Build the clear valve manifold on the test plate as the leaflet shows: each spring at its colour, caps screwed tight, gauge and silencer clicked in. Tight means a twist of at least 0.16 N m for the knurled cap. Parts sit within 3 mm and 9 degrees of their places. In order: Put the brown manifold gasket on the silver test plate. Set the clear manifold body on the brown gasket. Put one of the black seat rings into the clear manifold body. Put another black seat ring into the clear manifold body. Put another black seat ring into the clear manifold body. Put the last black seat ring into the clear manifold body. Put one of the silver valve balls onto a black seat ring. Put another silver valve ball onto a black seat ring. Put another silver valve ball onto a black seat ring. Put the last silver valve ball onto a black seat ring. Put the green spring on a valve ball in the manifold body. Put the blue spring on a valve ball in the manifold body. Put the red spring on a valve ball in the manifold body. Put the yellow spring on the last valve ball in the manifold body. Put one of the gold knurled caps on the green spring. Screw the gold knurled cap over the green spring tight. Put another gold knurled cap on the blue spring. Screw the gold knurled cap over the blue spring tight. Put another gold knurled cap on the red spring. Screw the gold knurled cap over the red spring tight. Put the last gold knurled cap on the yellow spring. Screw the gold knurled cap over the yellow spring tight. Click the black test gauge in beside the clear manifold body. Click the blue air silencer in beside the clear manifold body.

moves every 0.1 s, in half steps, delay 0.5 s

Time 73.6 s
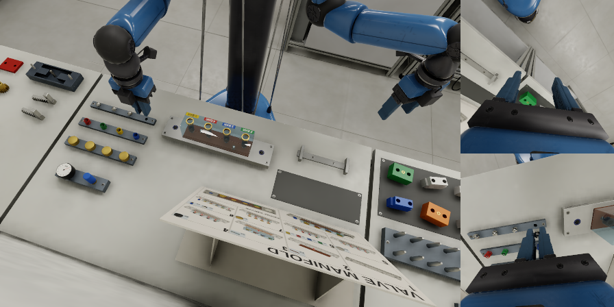C564 R445656358500600500596500471013e458610436 L616645354500600500595500531064e566610411

R599498468
R599498468
R597496469
R597496469
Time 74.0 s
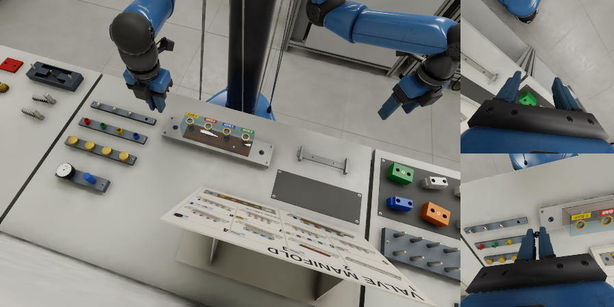C564 R460648353499600501596501471013e460609430 L616645354500600500595500531064e566610411

R597498469
R593498470
R584498473
R570498477
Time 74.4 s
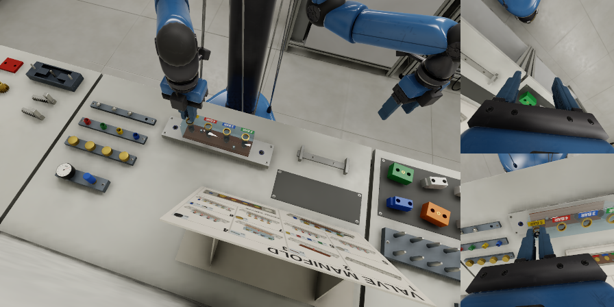C564 R482647347499600501596501471013e465607422 L616645354500600500595500531064e566610411

R553500482
R536504487
R519508494
R506508498
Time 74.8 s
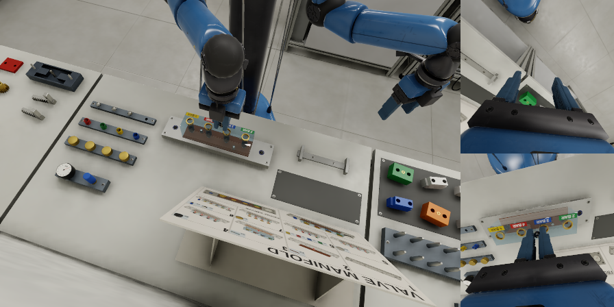C564 R503647340499600501596501471013e473602412 L616645354500600500595500531064e566610411

R502504499
hold
hold
hold
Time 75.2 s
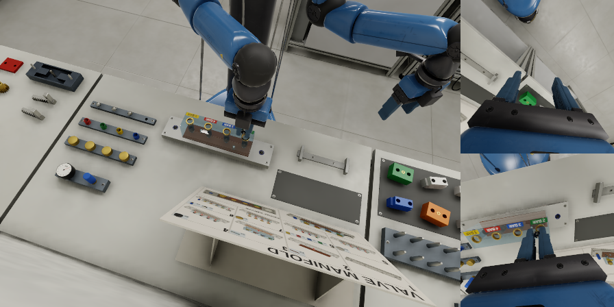C564 R515647336500600501596501471013e480598406 L616645354500600500595500531064e566610411

R498508501
R498514501
R498514501
R500508500
R500504500
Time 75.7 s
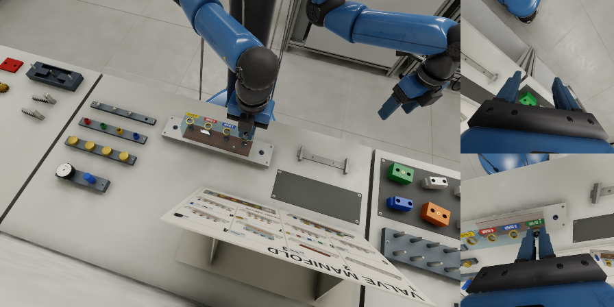C564 R516648335500600501596500471013e480598406 L616645354500600500595500531064e566610411

hold
hold
hold
R500500500500500500510
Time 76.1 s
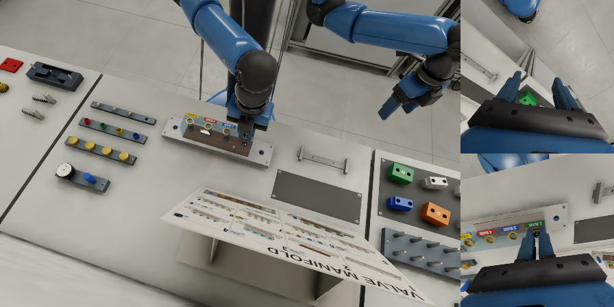C564 R516651335500600501596500471013e480598406 L616645354500600500595500531064e566610411

hold
hold
hold
hold
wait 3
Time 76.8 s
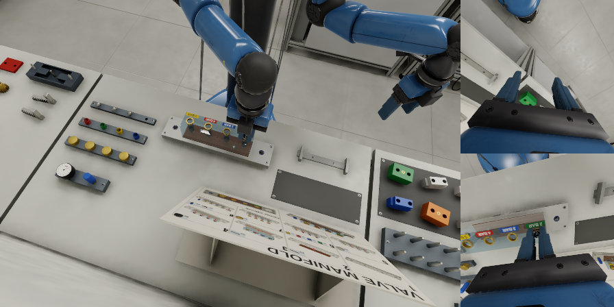C564 R516651335500600501596500471013e480598406 L616645354500600500595500531064e566610411

R495492504
R483484507
R460486514
R435492521
R414496528
R401500532500500500506
